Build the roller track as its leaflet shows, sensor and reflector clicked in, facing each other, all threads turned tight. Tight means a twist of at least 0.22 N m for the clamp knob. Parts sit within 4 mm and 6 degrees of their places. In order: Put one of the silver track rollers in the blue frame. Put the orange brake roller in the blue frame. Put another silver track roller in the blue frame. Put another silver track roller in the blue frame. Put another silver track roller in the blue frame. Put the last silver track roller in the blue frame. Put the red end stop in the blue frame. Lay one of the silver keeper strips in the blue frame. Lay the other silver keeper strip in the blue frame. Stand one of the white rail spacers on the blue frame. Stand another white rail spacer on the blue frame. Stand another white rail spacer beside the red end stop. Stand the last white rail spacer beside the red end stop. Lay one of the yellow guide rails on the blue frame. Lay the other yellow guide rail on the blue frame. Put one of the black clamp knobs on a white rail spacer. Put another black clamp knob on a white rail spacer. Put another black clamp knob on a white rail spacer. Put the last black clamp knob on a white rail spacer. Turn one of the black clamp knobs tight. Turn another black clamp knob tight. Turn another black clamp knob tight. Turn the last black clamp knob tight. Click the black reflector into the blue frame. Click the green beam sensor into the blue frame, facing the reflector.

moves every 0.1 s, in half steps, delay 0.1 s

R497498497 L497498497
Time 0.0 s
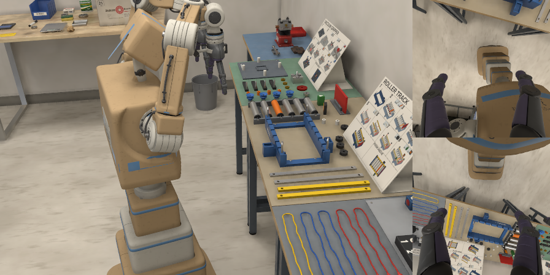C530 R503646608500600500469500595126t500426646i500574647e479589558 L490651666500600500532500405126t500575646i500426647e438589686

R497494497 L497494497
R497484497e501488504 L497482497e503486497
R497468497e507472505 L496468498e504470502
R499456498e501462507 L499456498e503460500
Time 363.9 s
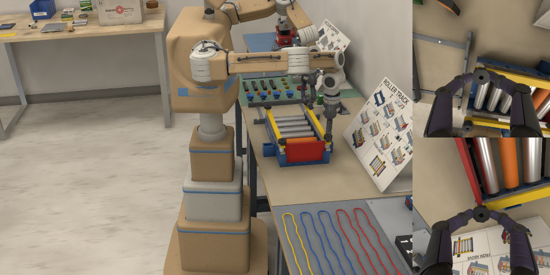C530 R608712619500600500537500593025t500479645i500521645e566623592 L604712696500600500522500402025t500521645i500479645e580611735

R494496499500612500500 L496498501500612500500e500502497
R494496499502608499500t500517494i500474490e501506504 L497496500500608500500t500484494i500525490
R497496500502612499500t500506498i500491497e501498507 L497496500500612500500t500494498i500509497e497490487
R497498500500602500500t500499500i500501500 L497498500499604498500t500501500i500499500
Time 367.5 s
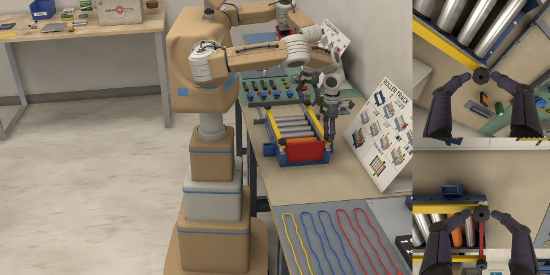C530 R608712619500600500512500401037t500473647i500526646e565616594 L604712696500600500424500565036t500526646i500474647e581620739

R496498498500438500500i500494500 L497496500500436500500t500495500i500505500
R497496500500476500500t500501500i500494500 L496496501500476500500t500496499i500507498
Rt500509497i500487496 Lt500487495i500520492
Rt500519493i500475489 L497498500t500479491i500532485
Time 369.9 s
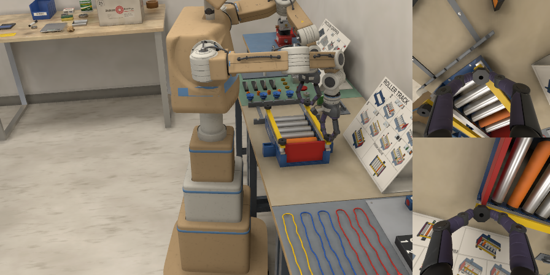C530 R608712619500600500477500597025t500480646i500521646e566623592 L604712696500600500581500441025t500521645i500479646e580610735

R496496501500612500500e500500510 L496496501500614500500
R496496501500610500500 L496496501500612500500e500502497
R496496501502612499500e501504507 L496496501500614500500e502506499
R497496500502612499500e501500507 L497498503500614500500e502504499
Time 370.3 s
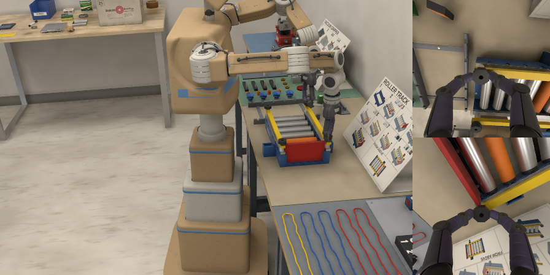C530 R608712619500600500557500582025t500480646i500521646e566623592 L604712696500600500508500400025t500521645i500479646e579611735

R496496501500610500500t500518493i500474489e501504507 L496496501500612500500t500482493i500526489e503506497
R496496501500612500500t500506498i500490497e500504510 L496496501500614500500t500494498i500509497
R497496500500602500500t500499500i500501500 L498496501500604500500t500501500i500499500
R496498498500564500500t500497500i500503500 L498496501500564500500t500503500i500497500
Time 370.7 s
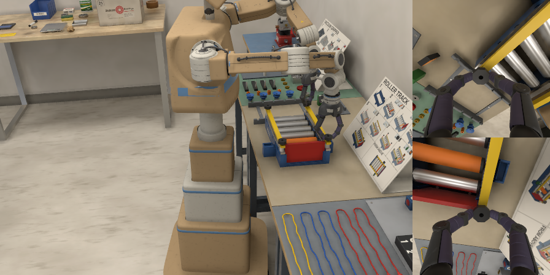C530 R608712619500600500599500511026t500479646i500521647e566623592 L604712696500600500429500430026t500521646i500478646e580610735

Rt500496500i500505500 L498496501500522500500t500505500i500496500
Rt500495500i500506500 L497498500
Ri500504500 L497498500i500497500
R496496501500492500500t500498500 L497498500500492500500
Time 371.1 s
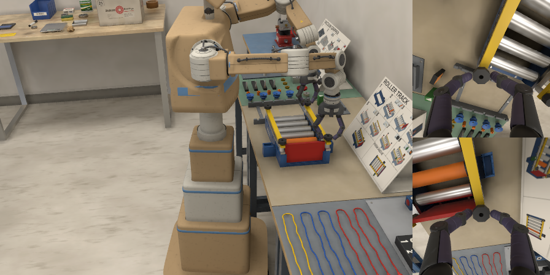C530 R608712619500600500598500482035t500474646i500526647e566625592 L604712696500600500412500453035t500526646i500475647e579609733

R496496501500454500500 L497496500500452500500t500501500
R494496499500412500500 L497496500500408500500
R496498498500394500500e501480507 L497498500499390498500
R496498498500390500500 L496498501500388500500
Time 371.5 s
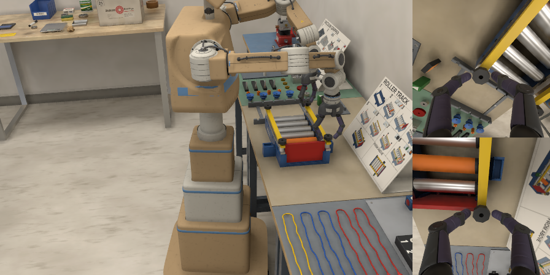C530 R608712620500600500598500517039t500472646i500528647e566623593 L604712696500600500434500425038t500527646i500473647e580611735

R496496498500388500500 L497496503500386500500
R497494500502390499500 L497496500502388499500
R497496500500392500500 L497498500502390499500
R496498498500390500500 L497498500500388500500
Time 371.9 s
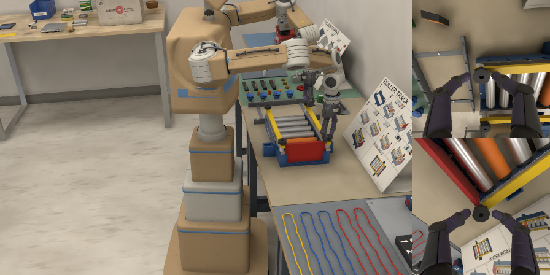C530 R608712620500600500552500585039t500472646i500528647e565618593 L604712696500600500514500401038t500528646i500473647e580617738

R496498501500388500500e501500507 L497498500500384500500e503516497
R494498499500388500500e501508504 L497498500500386500500e502508496
R496498498500388500500e501506504 L497498500500386500500e500500490
R496498498499390498500e501504504 L497498500500388500500
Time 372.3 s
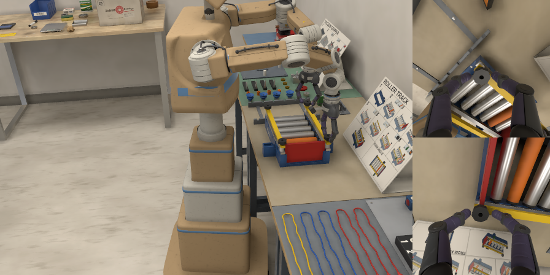C530 R608712620500600500471500596039t500472646i500528647e565616594 L604712696500600500585500447038t500528646i500473647e581620739

R497496500499390498500e501504507 L497496500500388500500e500502497
R497496500500392500500e501506507 L496498501500388500500e499504496
R497496500500390500500e499506506 L497498500500386500500e502498493
R496498498500390500500e501506504 L497496500500388500500
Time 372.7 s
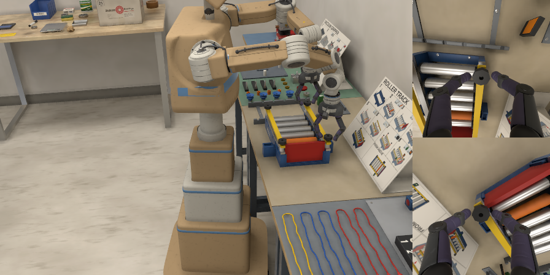C530 R608712620500600500409500542039t500472646i500528647e565617594 L604712696500600500596500530038t500528646i500473647e581620739

R496498498499390498500e499504506 L497496500500388500500e502500496
R497496500499388498500e501504507 L497498500500384500500e501496494
R497496500500388500500e501504507 L497496500500386500500e501502494
R494498499500388500500e499506506 L497498500500386500500e502504496
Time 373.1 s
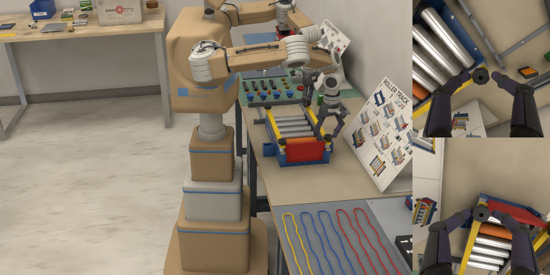C530 R608712619500600500408500461039t500472646i500528647e565616594 L604712696500600500540500592038t500528646i500473647e581619739

R496498498500388500500e501504504 L497498500500386500500e501504494
R496498498500388500500e501504504 L497496500500386500500e501500494
R497498500500388500500e501504507 L497496500500386500500e502502496
R497496500500390500500t500505500i500494500e501502507 L497496500500388500500t500496500i500505500e502500496
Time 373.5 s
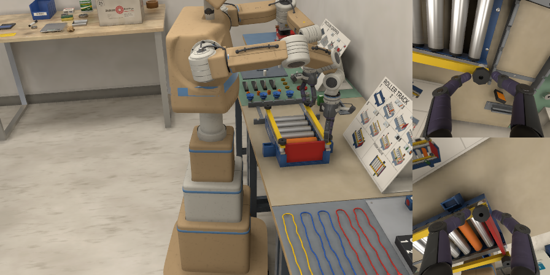C530 R608712619500600500469500405039t500472646i500528647e565617594 L604712696500600500456500590038t500528646i500473647e581620739

R497496500500390500500 L496498501500386500500
R496498501500398500500t500505500 L497498500500394500500t500496500i500505500
R494498499500436500500t500501500i500499500 L497498500500434500500t500496500i500505500
R496496498502478499500t500508497i500487495 Lt500496500i500500499
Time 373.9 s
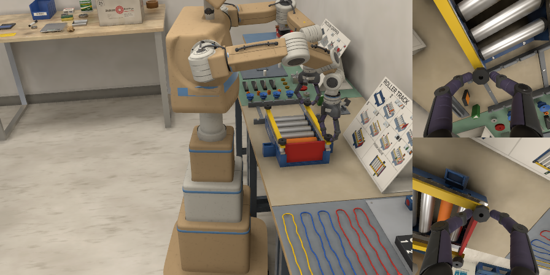C530 R608713619500600500548500412031t500476646i500524647e565614595 L604712696500600500404500527030t500524646i500477647e581622739

Rt500517493i500474489 Lt500496499i500508498
Rt500523490i500466483 Lt500487495i500521492
R497496500500508500500i500468485 L497498500500508500500t500479491i500533485e503492495
R497496500500546500500t500522491i500468485 L496496501500548500500t500478490i500534484
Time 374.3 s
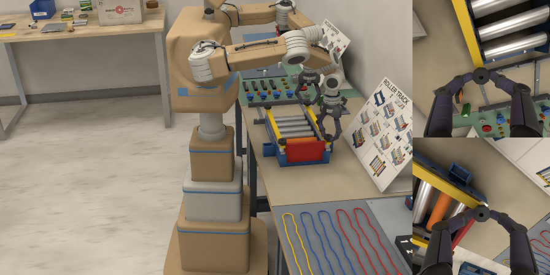C530 R608713619500600500557500418025t500479645i500521646e565614595 L604712696500600500402500518027t500522646i500478646e581623740

R497496500500588500500 L496496501500590500500t500477490
R497496500500608500500 L497496500500608500500i500534484
R497496500499610498500 L497496500500610500500e500480490
R497496500499608498500 L497496500500612500500
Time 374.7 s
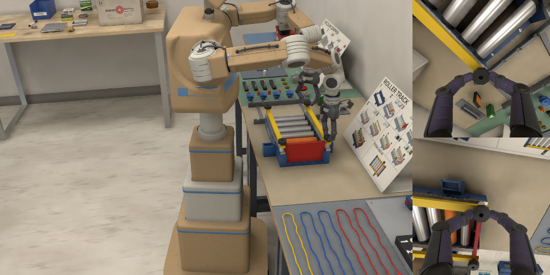C530 R608713619500600500504500400025t500479645i500521646e565617593 L604713696500600500427500568025t500521645i500479646e581619739

R496496498500612500500 L496496501500616500500
R496496498500612500500 L496496501500614500500e497476487
R496496498500610500500 L497496500500614500500
R496496498500608500500 L497496500500612500500
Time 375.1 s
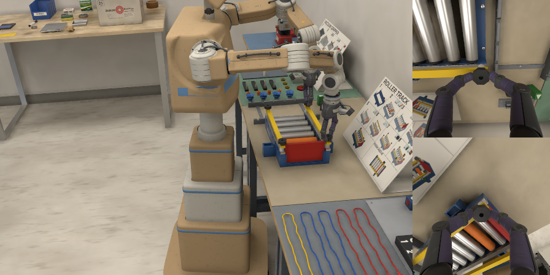C530 R608713620500600500428500430025t500479645i500521646e566622592 L604713696500600500504500600025t500521645i500479646e580614737

R496496498500608500500e499508508 L496496501500610500500
R496496498500612500500e501496507 L496496501500614500500e501500494
R496496498500612500500e500496510 L496496501500614500500
R494496499500610500500e501500507 L496496501500614500500e502504496
